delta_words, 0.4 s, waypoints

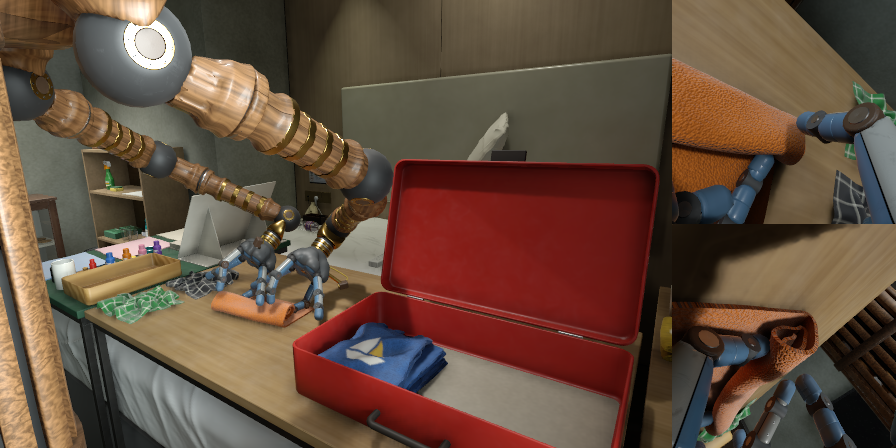R -167 459 1050, -59 62 -53, -46 -79 -41, 44, tips 0 -33 179, 146 0 157, 0 31 179, -146 0 158. L -325 457 1145, -58 62 -52, -46 -78 -42, 42, tips 0 31 179, 146 0 158, -1 -30 178, -146 0 158. Base. Camera 502, -1 23 97, 100 4 0

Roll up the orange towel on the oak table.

R left 1 up 3 near 3 tipaway 0 open 2t500498501i500500501m500501500r500500500 L left 1 up 1 near 3 tipaway 0 open 16t500500500i500500500m501483505r500500500 B500500500
